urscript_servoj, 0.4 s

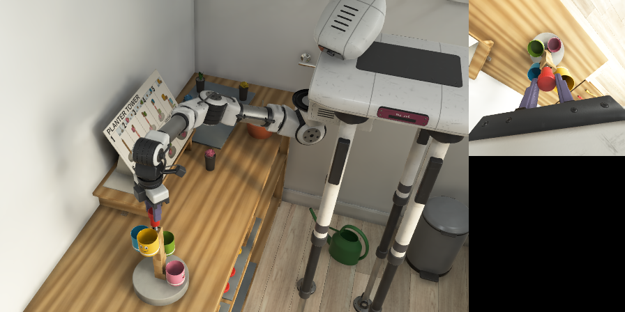R joints -24 108 -85 62 -76 102 -145, 584 518 1112, 0 0 -100, -80 60 0, 32. Torso joints 652. Base. Camera 129 1384 2164, 19 -73 -66, -96 -29 4
servoj([-0.4134, 1.8909, -1.4868, 1.0845, -1.3244, 1.7862, -2.5250])
rq_move(180)
set_torso([0.652])
set_base([0.000, 0.000, 0.0000])

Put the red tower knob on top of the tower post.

servoj([-0.4035, 1.8843, -1.4877, 1.1057, -1.3258, 1.7777, -2.5153])
rq_move(255)
set_base([0.000, 0.000, -0.0001])
